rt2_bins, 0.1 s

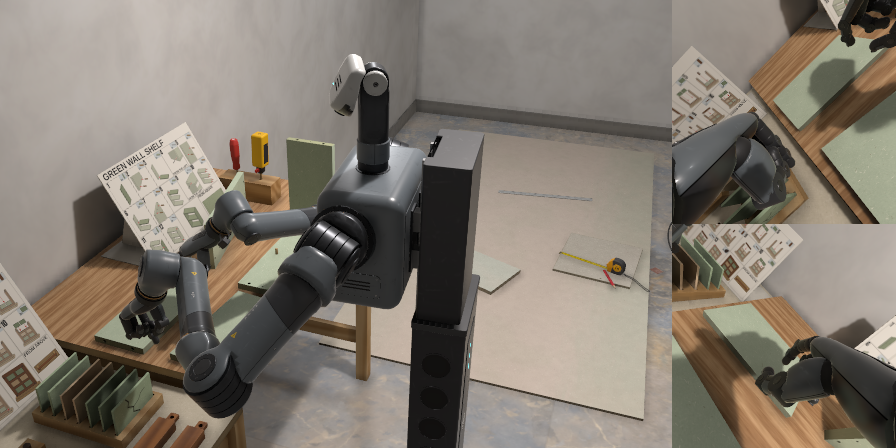R 519 -85 87, 0 -2 -100, 99 17 0, 10, tips 50 47 109, 28 94 120, 6 53 106, -13 41 87. L 497 178 94, -20 6 -98, -96 21 21, 0, tips 23 -44 81, 24 -48 124, 6 -44 75, -13 -40 67. Base. Camera -272 1294 1092, 26 -84 -48, -96 -29 -1

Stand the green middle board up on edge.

0 128 128 128 128 128 128 174 124 138 121 128 131 125 128 138 122 126 149 119 128 128 128 128 128 128 255 128 128 128 128 128 128 128 128 128 128 128 128 128 128 128
